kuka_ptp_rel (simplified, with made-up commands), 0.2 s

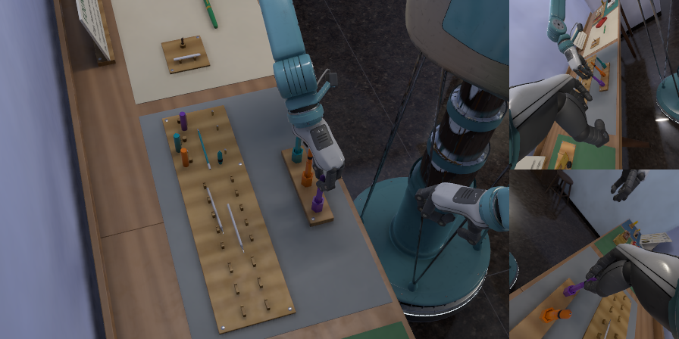R joints 51 44 -85 91 75 -34 -25, 415 -143 124, 0 -1 -100, 40 92 -1, 2, tips 15 37 124, 21 55 125, 4 54 125. L joints 79 37 -108 91 -69 37 126, 421 99 206, 0 0 -100, 0 100 0, 29, tips 16 -17 107, 16 -77 108, 6 -44 75. Torso joints 495. Base. Camera 1018 160 1097, -45 -35 -82, -62 79 0

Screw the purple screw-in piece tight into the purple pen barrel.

R: PTP_REL {A1 -13.01, A2 -0.71, A3 14.70, A4 6.28, A5 -25.26, A6 -6.74, A7 26.59}
R: GRIP(0.0)
L: PTP_REL {A1 0.19, A2 0.10, A3 0.02, A4 0.17, A5 0.02, A6 0.09, A7 0.10}
L: GRIP(29.1)
SET_torso({t1 -1.4})
